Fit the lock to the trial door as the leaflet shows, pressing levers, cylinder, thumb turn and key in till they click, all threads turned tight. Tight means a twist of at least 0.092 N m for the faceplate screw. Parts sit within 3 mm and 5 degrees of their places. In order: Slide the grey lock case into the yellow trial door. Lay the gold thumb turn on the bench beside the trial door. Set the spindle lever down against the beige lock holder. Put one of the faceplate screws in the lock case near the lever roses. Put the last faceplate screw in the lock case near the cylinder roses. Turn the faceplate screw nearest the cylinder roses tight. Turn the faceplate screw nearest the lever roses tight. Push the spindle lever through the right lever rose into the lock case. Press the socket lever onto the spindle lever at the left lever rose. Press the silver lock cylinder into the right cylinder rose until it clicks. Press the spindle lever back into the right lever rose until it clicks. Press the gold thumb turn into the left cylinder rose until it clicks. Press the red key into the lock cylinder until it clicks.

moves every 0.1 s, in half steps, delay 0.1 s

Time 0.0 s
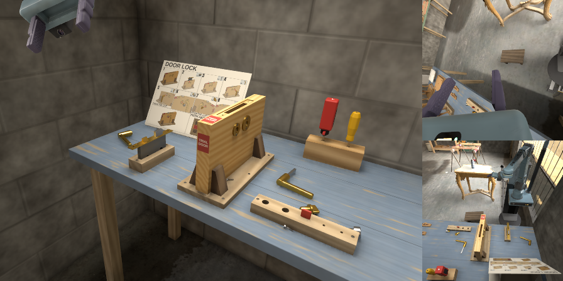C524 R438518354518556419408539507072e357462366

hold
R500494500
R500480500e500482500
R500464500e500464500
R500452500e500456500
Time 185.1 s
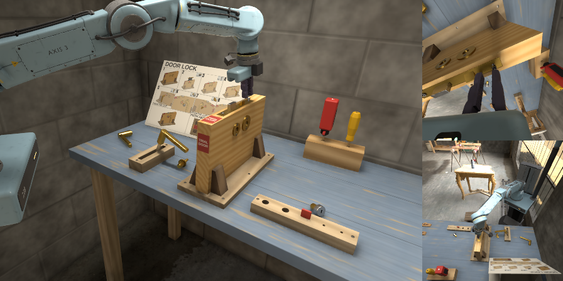C524 R531564465514599507550487586016e452514421

R500500502485404492500
R500500502485402492500
R500500500485402492500
R500500500485402492500
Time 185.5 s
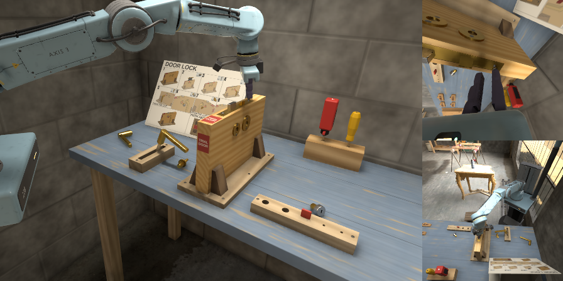C524 R531564465514599507488495599016e452514421

R500500500485402492500
R500500500485402492500
R500498500487404493500
R500500500487402493500
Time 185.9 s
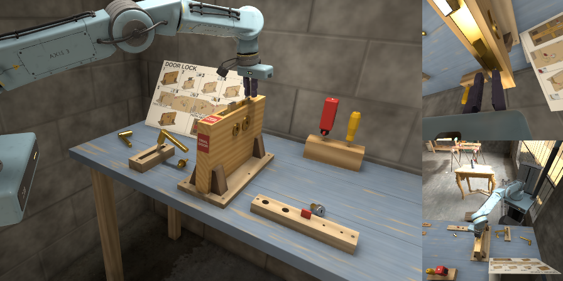C524 R530564465514599507424507565016e452514420

R500500500485402492500
R500498502485400492500
R500500502485400492500
R500500500487402493500
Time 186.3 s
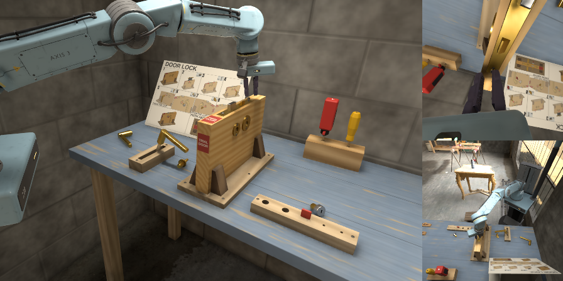C524 R530564465514599506402515486016e453515420

R500500500487404493500e505500487
R502500499485402492500
R502500499485400492500
R500500502487400493500
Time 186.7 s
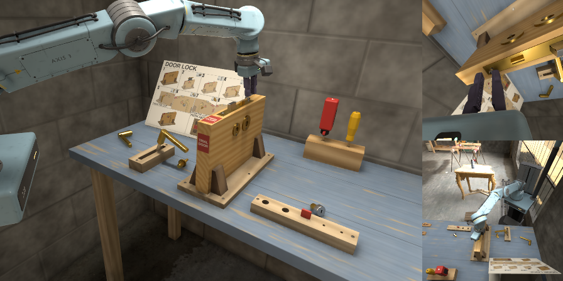C524 R531564464514599506431514429016e454515418

R498500500487402493500
R500500498489418493500
R502502500495456497500
R504508499499486498500
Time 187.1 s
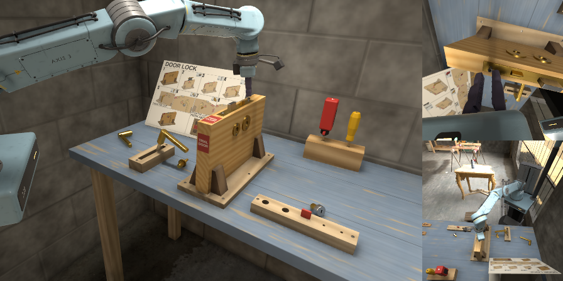C524 R531564465514599507488509401016e454515417

R502518500
R500518500
R501510504
R501502506
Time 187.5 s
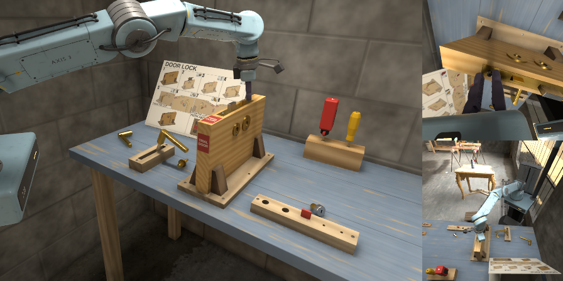C524 R531567465515599507490509401016e454515416

hold
hold
R499500504502500500484
hold
hold
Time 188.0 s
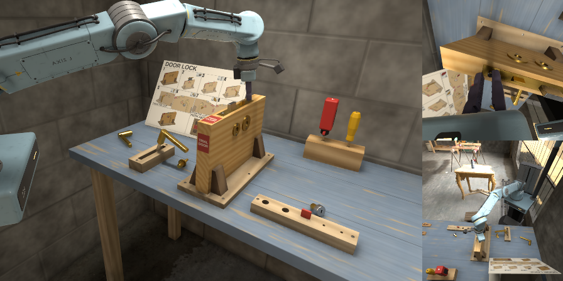C524 R531567465515599508490509401012e455516417

hold
hold
hold
R499500504500502500500
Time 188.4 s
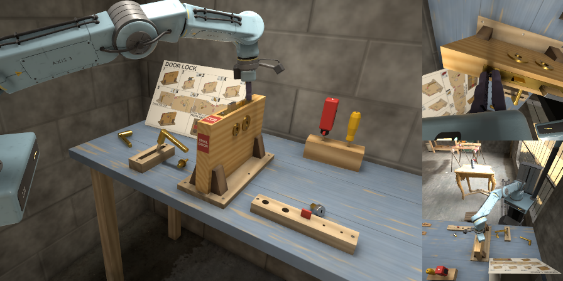C524 R531567465515599508490509401007e455516417

R499502504505532503500
R497502503511572507500
R497502505515592508500
R499502506517600508500
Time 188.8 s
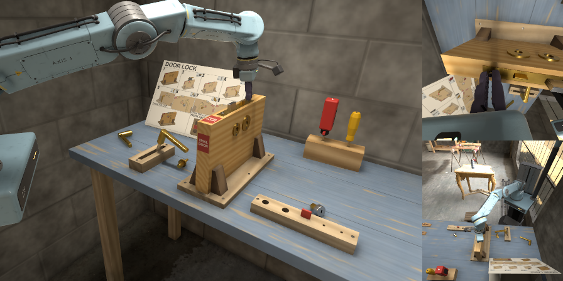C524 R531567465514599507457512411007e454516418

R499502506517598508500
R499502506515598508500
R501502506515598508500
R501502506515600508500
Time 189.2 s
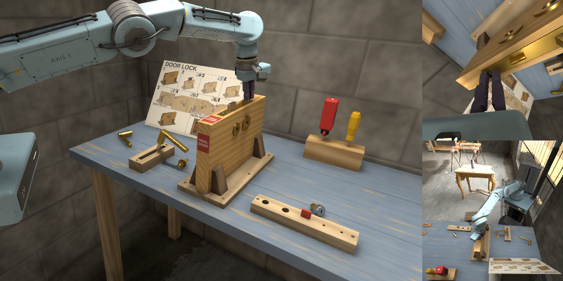C524 R530567465514599507408516464007e453516419

R502502507515600506500
R502502507515604508500
R505502505517604508500
R505502505517604508500
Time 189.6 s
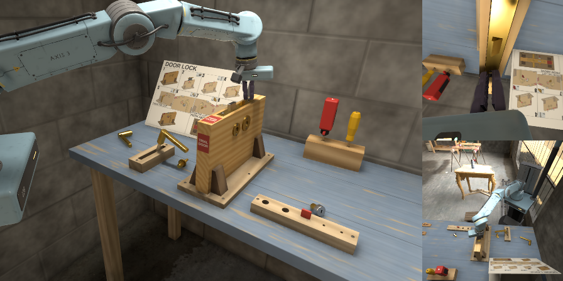C524 R530567466514599507405511530007e453516420

R505502503515604508500
R505502503515604508500
R506502501515604508500
R508502502515604508500
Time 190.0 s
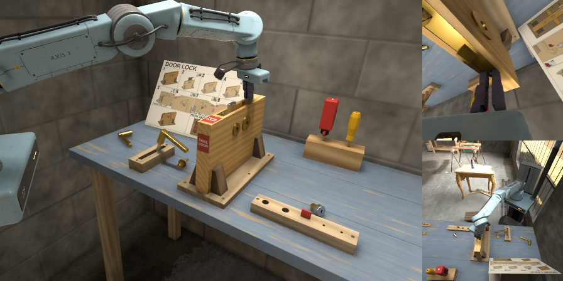C524 R530567467514599508453500588007e452517422

R506502499515602508500
R506502499517604508500
R507504498517604508500
R507504498517606508500
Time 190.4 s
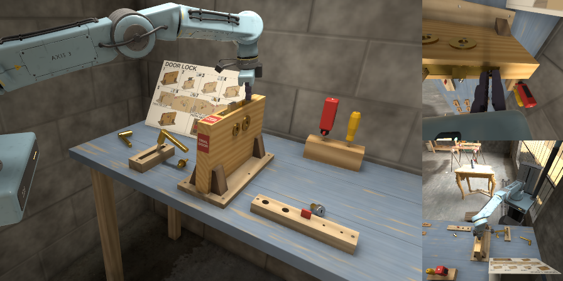C524 R531567467514599507537488592007e452519424

R505504497517604508500
R505504497515600508500
R503504495515600508500
R503504495517602508500
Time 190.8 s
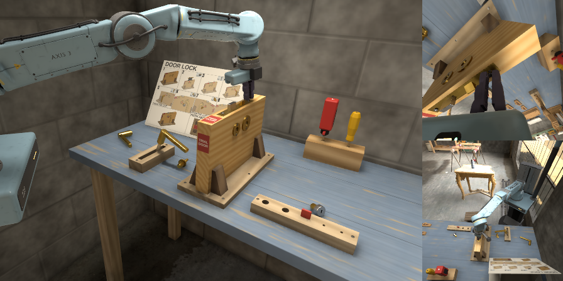C524 R532567467515599507586484548007e452520424

R503504495516600510500
R501504496514600510500
R501504496515600508500
R501504496515600508500
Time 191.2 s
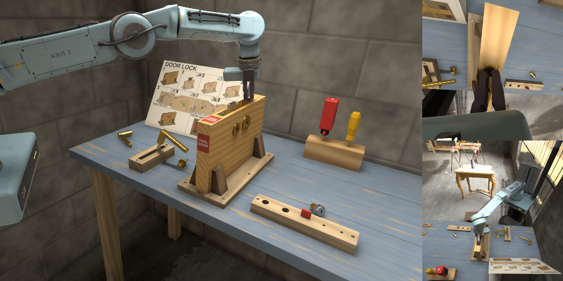C524 R532567466515599508593489466007e451518425

R501504496514598510500
R499504498515600508500
R499504498513598507500
R500504498509562506500
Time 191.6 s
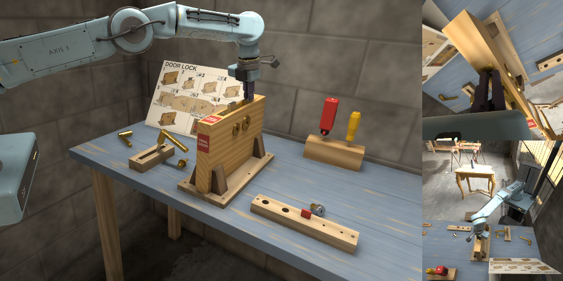C524 R531567466515599508546500411007e450517426

R500504498503524503500
hold
hold
R502504500500500500510
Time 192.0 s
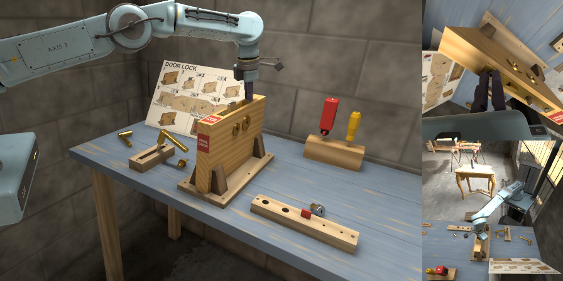C524 R531567466514599508528503404007e450517426

R502504500500500500509
hold
hold
R500500500
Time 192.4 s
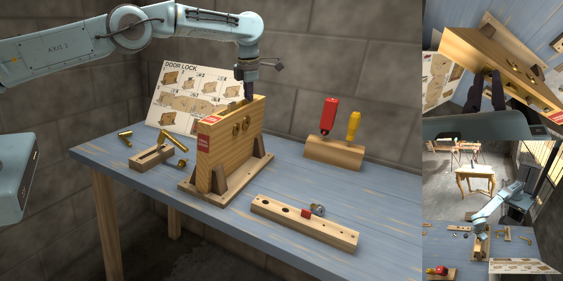C524 R531568465514599507528503404016e450517426

R497486497
R495476497500494500500
R495480497495460497500
R499492498487422493500
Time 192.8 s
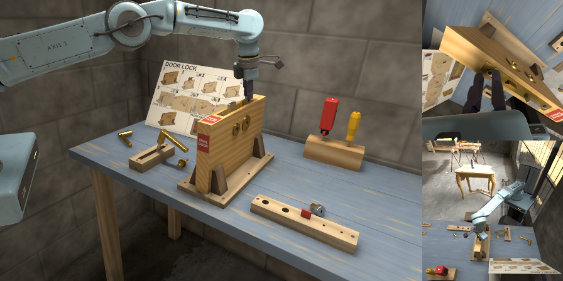C524 R531565465514599508529503404016e450515426

R500498500486402490500
R500502500485398492500
R500500500483396492500
R500500500485398492500
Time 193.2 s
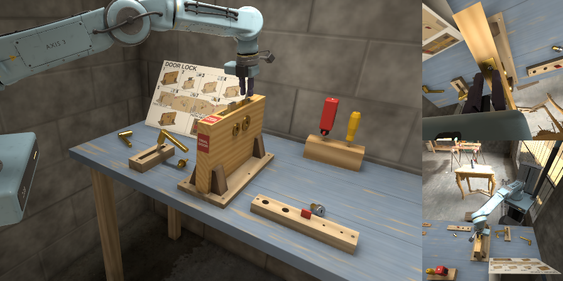C524 R531564465515599508582492444016e450513425

R500500500485398492500
R500500500485398492500
R500502500485400492500
R500500500485402492500e503502488
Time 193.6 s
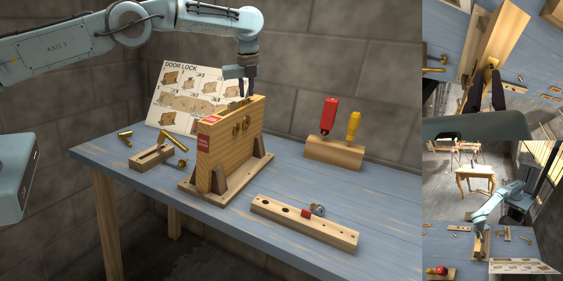C524 R531564465514599508595484527016e451514423

R500500500486400490500
R500500500486402490500
R498500500485402492500
R500500500485404492500
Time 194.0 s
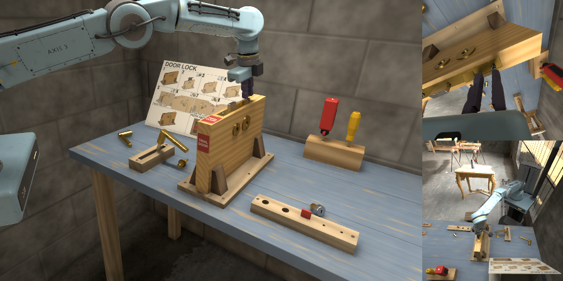C524 R531564465515599508557485581016e451513421

R500500502485402492500
R500500502485402492500
R500500500486402490500
R500500500486402490500
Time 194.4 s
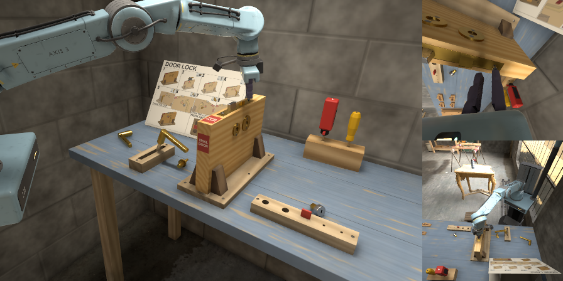C524 R531564465514599508488494599016e452514421

R500498500485402492500
R500500500485402492500
R500502500485402492500
R500498500486402490500
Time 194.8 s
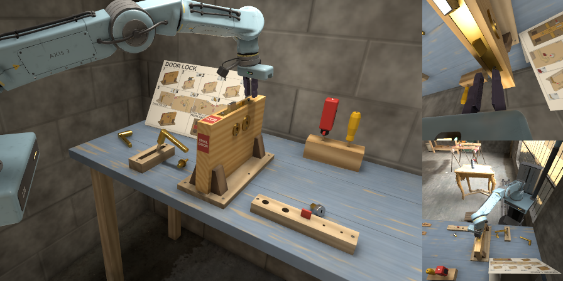C524 R531564465514599507419507558016e453514420

R501500502486402490500
R500498500485402492500
R500500500485402492500
R500502500487402493500
